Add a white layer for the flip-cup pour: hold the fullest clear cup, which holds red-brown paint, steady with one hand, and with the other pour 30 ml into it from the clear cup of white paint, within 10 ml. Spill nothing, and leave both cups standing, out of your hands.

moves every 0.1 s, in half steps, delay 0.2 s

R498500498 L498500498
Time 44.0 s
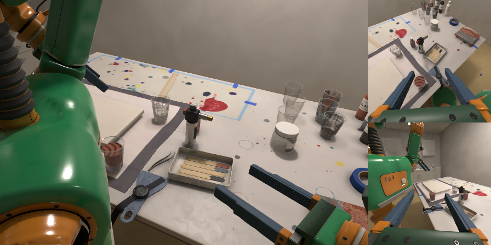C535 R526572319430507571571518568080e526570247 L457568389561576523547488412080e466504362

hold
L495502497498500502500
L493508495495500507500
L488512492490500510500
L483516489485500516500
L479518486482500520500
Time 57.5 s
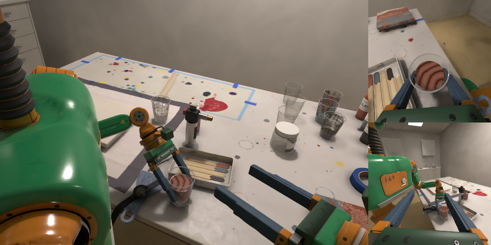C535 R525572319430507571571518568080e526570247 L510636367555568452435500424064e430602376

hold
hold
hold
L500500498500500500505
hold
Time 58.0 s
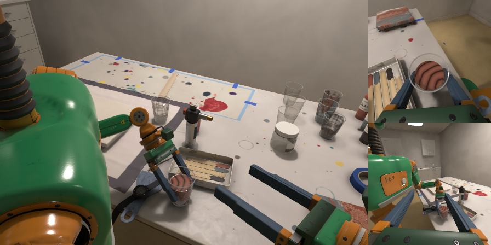C535 R526572319430507571571518568080e526570247 L510636367555569452435500424063e430602376

hold
L498498500
L498498500500500500512
hold
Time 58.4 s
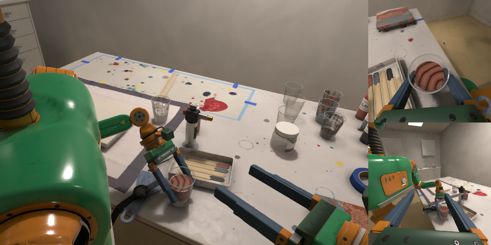C535 R526572319430507571571518568080e526570247 L510636367555569452435500424068e430602376

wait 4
L493494504
L486484511
R497504503 L476468520
R493508508500502498500 L469454527
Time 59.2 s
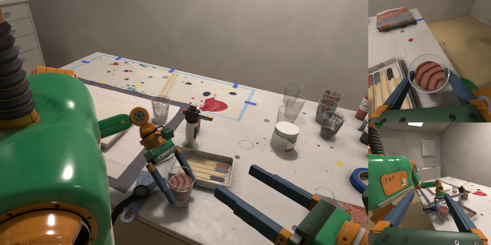C535 R526572319430507571571518568080e526570247 L509635368555568452435500424080e429601377

R491516514497504497500 L465440534500498500500
R490524521497506495500 L466434542500492500500
R488532527496508493500 L470442552500484500500
R485538534494510491500 L477456561500478500500
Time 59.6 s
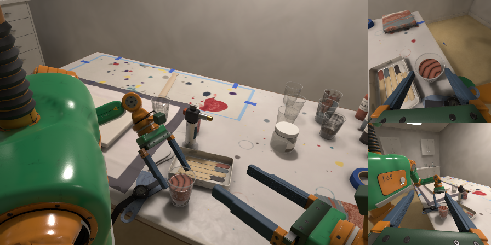C535 R525575321432509573573517566080e525571246 L503624374556569453435500424080e424597381

R482546539492512490500 L481470570500470500500e490494500
R481552545491514488500 L482484578498466500500
R480554547491514488500 L482490584500462498500
R480554547491514488500 L482490584500460500500
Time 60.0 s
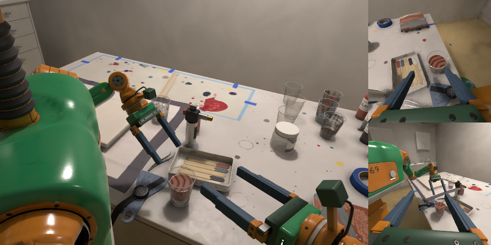C535 R521583329438517577578515560080e524574246 L498615388563569464450500413080e421595382

R482556547491514488500 L480492584500460500500
R482556547493514485500 L480494586502462500500
R480556547493514485500 L479496589502462500500
R482556547491516488500 L476500593502460502500
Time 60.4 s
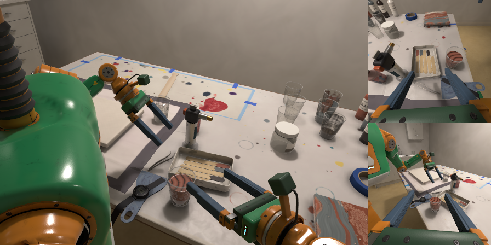C535 R518594339446525580584512553080e523577247 L495613403571568479472500404080e420594382

R482556547491514488500 L471506599500460502500
R481554545491514488500 L467510602500460500500
R484548540492514490500 L468514603502460500500
R485542534493512489500 L466514604502460502500e516496517
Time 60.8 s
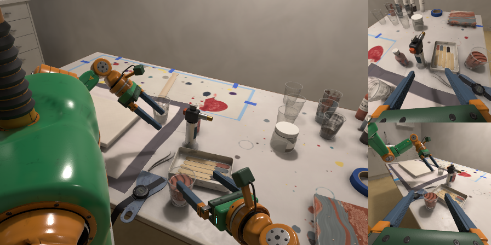C535 R513607351458536584590506542080e524581253 L489613426574567501502499400080e420592385

R488534527496508491500 L466514604502460502500
R490526521496506493500 L465514602502460502500
R495518513497506497500e510490518 L467514593502464502500
R497510507498504498500e509490512 L470512578502468502500
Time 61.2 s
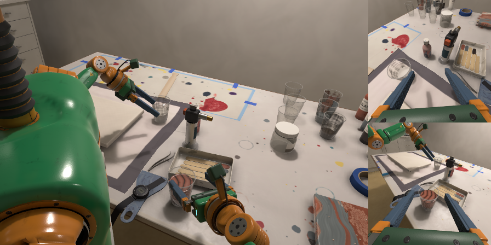C535 R510615358467541585593501536080e524581257 L483615446572567519526499403080e423591388

R498504500 L478508556502476502500
R498502498500500498500 L485504536502484502500
L493502516
hold
